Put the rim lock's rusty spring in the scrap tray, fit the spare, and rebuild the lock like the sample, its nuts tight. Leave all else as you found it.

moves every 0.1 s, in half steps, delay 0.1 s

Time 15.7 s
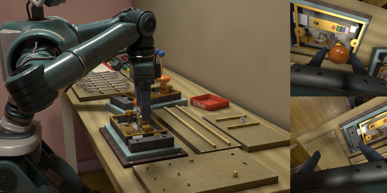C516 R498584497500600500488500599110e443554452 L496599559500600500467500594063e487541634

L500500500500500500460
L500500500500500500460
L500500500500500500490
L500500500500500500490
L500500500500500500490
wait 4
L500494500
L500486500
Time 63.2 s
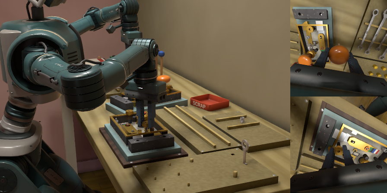C516 R499605529500600500417500556023e467557462 L484583652500600500467500594051e442545712

R506488499500528500500
R518488496500552500500
R530490496500576500500e511492506
R538494496500592500500e514492507
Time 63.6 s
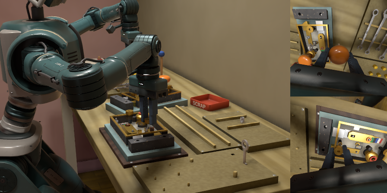C516 R502602529500600500438500578023e468557462 L483583652500600500467500594051e442545712

R542500496500600500500e516498507
R542504494500602498500e514502509
R542504494500602498500e516500509
R544504493500602500500e516500511
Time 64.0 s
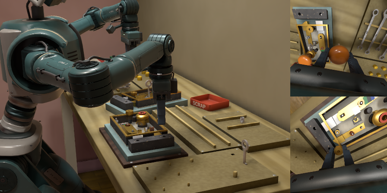C516 R511602528500600500508500600023e471556464 L484583652500600500467500594051e442545713

R544506495500604500500e518502511
R542508496500604498500e516502511
R542508494500602498500e515502511
R542510494500602500500e517500513
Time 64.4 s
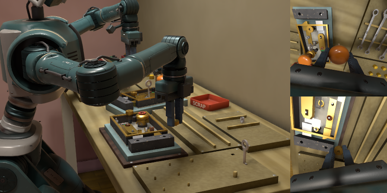C516 R520604527500600500576500565023e474556467 L484583652500600500467500594051e442545712

R542512496500602500500
R540516496500602498500
R538520494500602500500
R534526495500604500500
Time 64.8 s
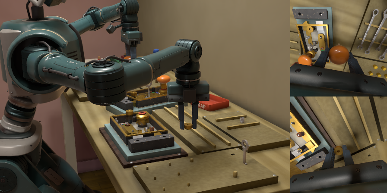C516 R529607525500600500600500493023e478557469 L484583652500600500467500594051e442545712

R530530496500602500500
R520530498500596498500
R512528498500588498500e505506505
R506522499500564500500e502498502
